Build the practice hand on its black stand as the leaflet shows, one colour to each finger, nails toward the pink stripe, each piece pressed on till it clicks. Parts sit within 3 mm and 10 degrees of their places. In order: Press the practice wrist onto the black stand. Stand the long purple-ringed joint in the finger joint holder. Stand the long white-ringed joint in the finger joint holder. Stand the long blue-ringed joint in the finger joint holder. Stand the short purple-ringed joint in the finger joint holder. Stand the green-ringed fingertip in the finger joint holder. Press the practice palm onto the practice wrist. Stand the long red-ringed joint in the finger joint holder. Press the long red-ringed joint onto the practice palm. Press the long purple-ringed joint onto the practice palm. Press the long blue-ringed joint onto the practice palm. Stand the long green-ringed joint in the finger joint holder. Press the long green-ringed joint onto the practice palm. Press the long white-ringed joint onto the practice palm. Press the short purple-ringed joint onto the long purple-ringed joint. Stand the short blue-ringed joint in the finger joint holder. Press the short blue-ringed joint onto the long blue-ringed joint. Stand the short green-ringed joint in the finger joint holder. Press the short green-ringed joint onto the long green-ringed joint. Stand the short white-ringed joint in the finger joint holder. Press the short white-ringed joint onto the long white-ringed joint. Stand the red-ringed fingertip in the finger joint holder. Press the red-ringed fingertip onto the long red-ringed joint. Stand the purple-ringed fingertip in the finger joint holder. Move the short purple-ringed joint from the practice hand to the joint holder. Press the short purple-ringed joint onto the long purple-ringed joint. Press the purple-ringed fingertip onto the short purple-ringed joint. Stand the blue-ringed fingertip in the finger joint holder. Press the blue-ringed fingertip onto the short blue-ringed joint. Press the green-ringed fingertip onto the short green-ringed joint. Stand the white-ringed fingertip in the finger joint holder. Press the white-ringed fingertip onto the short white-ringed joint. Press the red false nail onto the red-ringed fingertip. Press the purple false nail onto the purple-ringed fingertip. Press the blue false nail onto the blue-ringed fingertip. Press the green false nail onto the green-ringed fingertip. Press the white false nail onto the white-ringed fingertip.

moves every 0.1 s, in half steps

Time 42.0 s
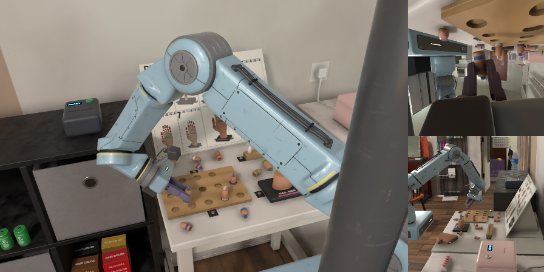C529 R486635409583554489505512599015e499545395

R441516498528510458500
R466520499517504475500
R486518500507502488500
R498510501
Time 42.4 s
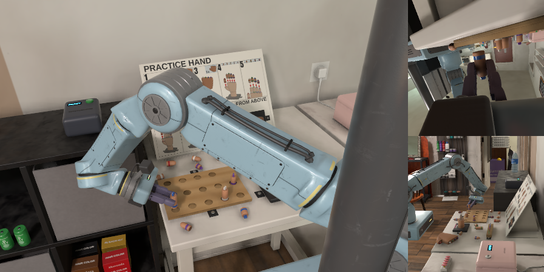C529 R480638409591541492509499600015e486559389

hold
hold
R504502502498500501500
R505506504
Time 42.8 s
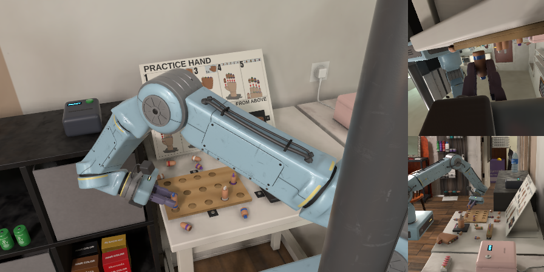C529 R480639409591541492509500600015e486560389

R505510504
R501516502
R500516500
R500512500
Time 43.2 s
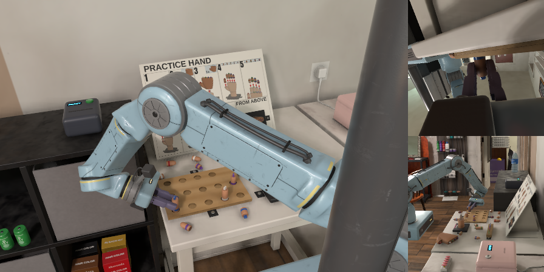C529 R480642409591541492509500600015e486562390

hold
hold
R500500500498500501511
hold
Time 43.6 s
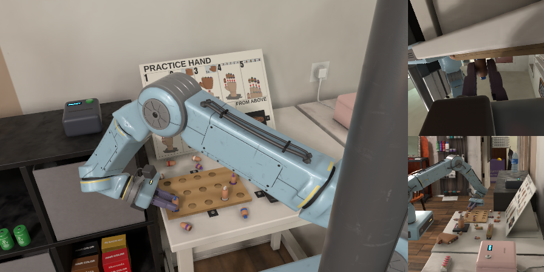C529 R480642409591541491509501600021e486562390

hold
hold
hold
R501500497
R499500496
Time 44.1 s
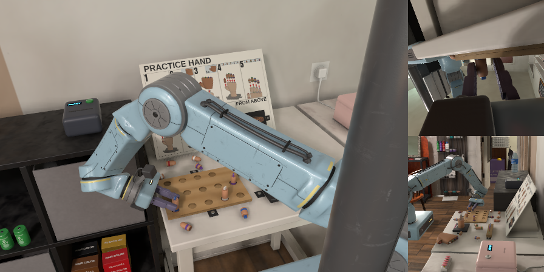C529 R481642409591542491509501600027e486562390

R493490497
R486478500
R478464503
R473456506501500502500
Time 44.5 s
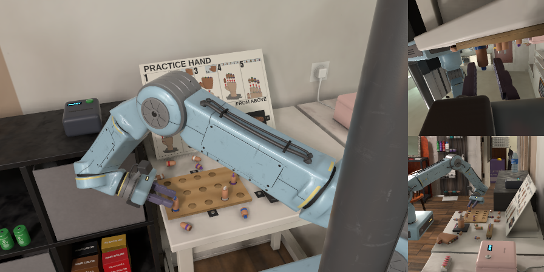C529 R478638409591542491509501600027e486560388

R483466518509502513500
R504486531515506526500
R521502546520510537500e560442549
R523508554523512547500e575434554
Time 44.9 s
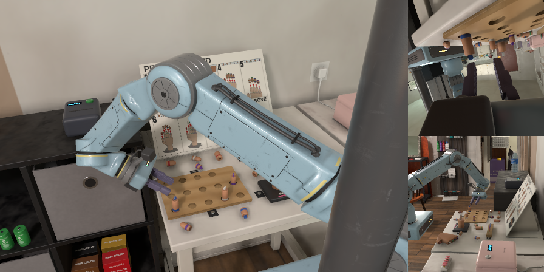C529 R477634415581558493514493599027e492552393

R527508559526516555500
R528508561527520556500
R529508562524522556497
R527508564521522558500
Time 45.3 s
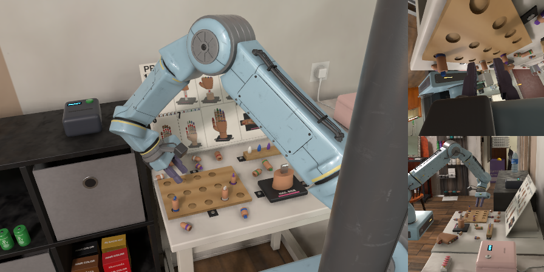C529 R483636428551586497533484593025e511537401

R528508565519524562500
R529508567517526563500
R530508569514526562500
R530508569512526562500
